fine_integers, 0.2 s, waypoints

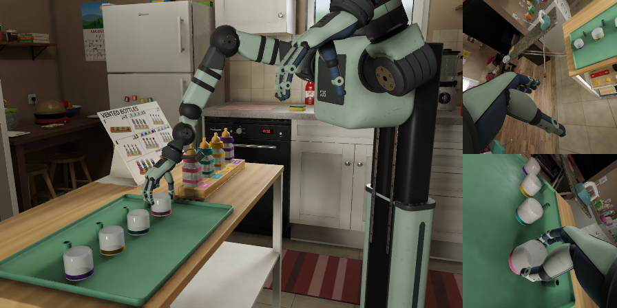R 577 -152 56, 0 0 -100, 92 38 -1, 49, tips 13 7 105, 21 69 106, 5 68 105, -9 34 52. L 387 409 394, 0 0 -100, -100 0 0, 81, tips 13 10 103, 18 -89 104, 3 -90 105, -11 -90 102. Base. Camera 667 977 442, -25 -94 -23, -96 26 -1
57654,-15194,5601,-17454,-26114,89,4897,1280,695,10480,2056,6864,10555,479,6841,10534,-870,3371,5230,38668,40890,39439,22197,-22195,-8,8060,1262,1029,10332,1774,-8901,10426,336,-8950,10525,-1054,-9013,10209,0,0,0

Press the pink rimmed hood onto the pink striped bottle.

56810,-16353,8789,-17456,-26112,91,3409,1567,4425,9547,1824,4836,10113,480,5003,9989,-871,3373,5062,38648,40897,39447,22205,-22203,-16,8060,1262,1029,10332,1774,-8901,10426,336,-8950,10525,-1054,-9013,10209,3,7,-2
